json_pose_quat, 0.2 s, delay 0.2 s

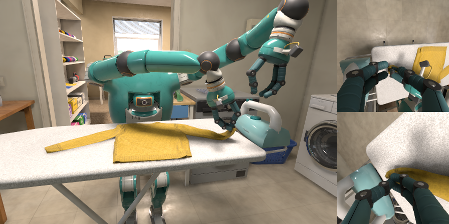R 551 261 941, 1 43 -90, -43 -81 -39, 0, tips 0 -3 144, 12 3 146, -12 5 147. L 630 298 1076, 0 -27 -96, -8 -96 27, 18, tips 0 18 144, 12 -17 146, -12 -17 146. Camera 1115 -94 1165, -94 22 -28, 22 98 2
{"right": {"position": [0.551, 0.261, 0.941], "rotation": [0.216, -0.951, 0.217, 0.042], "gripper": 0.000, "thumb": [0.000, -0.003, 0.144], "index": [0.012, 0.003, 0.146], "middle": [-0.012, 0.005, 0.147]}, "left": {"position": [0.630, 0.298, 1.076], "rotation": [0.136, 0.990, -0.040, 0.007], "gripper": 0.018, "thumb": [0.000, 0.018, 0.144], "index": [0.012, -0.017, 0.146], "middle": [-0.012, -0.017, 0.146]}}

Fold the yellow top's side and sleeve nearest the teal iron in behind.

{"right": {"position": [0.550, 0.230, 0.962], "rotation": [0.166, -0.969, 0.180, 0.027], "thumb": [0.000, 0.021, 0.128], "index": [0.012, -0.017, 0.134], "middle": [-0.012, -0.018, 0.134]}, "left": {"position": [0.630, 0.296, 1.076], "gripper": 0.024, "thumb": [0.000, 0.021, 0.145], "index": [0.012, -0.020, 0.146], "middle": [-0.012, -0.020, 0.146]}}
